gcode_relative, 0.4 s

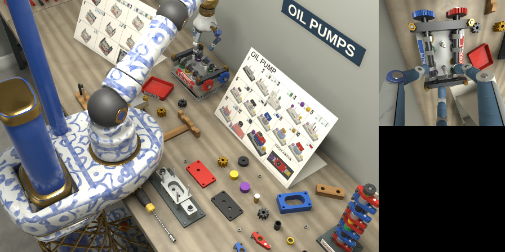R 582 297 164, -12 -1 -99, -83 55 9, 56, tips 0 -36 146, 31 18 146, -30 17 147. Base. Camera -211 -837 1236, 36 56 -74, 84 -54 1

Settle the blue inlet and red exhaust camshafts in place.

G91 G1 X14.6 Y10.7 Z-25.6 A3.8 B0.5 C28.7 S56.2
